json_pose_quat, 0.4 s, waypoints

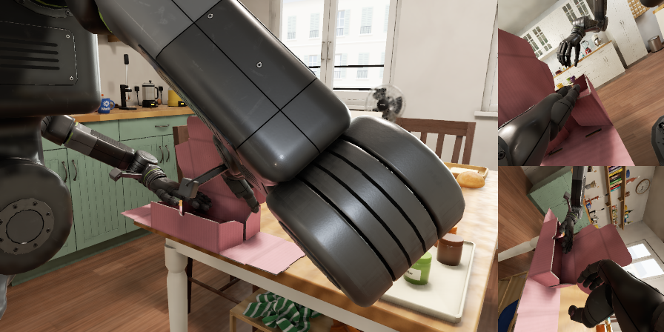R 368 -137 126, 57 -1 -82, 40 88 27, 44, tips 15 17 124, 21 76 125, 4 76 125, -13 77 121, -27 79 109. L 401 109 0, -12 -47 -88, -4 88 -47, 27, tips 52 -105 74, 27 -143 96, 5 -150 106, -17 -142 101, -39 -122 86. Base. Camera -186 -553 353, 78 58 -22, 60 -80 1
{"right": {"position": [0.368, -0.137, 0.126], "rotation": [0.290, 0.236, 0.925, 0.071], "gripper": 0.044, "thumb": [0.015, 0.017, 0.124], "index": [0.021, 0.076, 0.125], "middle": [0.004, 0.076, 0.125], "ring": [-0.013, 0.077, 0.121], "little": [-0.027, 0.079, 0.109]}, "left": {"position": [0.401, 0.109, 0.000], "rotation": [0.064, 0.003, -0.968, 0.241], "gripper": 0.027, "thumb": [0.052, -0.105, 0.074], "index": [0.027, -0.143, 0.096], "middle": [0.005, -0.150, 0.106], "ring": [-0.017, -0.142, 0.101], "little": [-0.039, -0.122, 0.086]}, "base": [0.000, 0.000, 0.000]}

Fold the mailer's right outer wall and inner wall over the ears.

{"right": {"position": [0.365, -0.140, 0.128], "rotation": [0.292, 0.256, 0.918, 0.075], "thumb": [0.016, 0.017, 0.124], "little": [-0.027, 0.078, 0.109]}, "left": {"position": [0.399, 0.109, -0.003], "rotation": [0.064, 0.003, -0.969, 0.240], "gripper": 0.028, "thumb": [0.055, -0.104, 0.075], "index": [0.027, -0.144, 0.096], "middle": [0.004, -0.153, 0.102], "ring": [-0.018, -0.144, 0.098], "little": [-0.039, -0.123, 0.085]}}
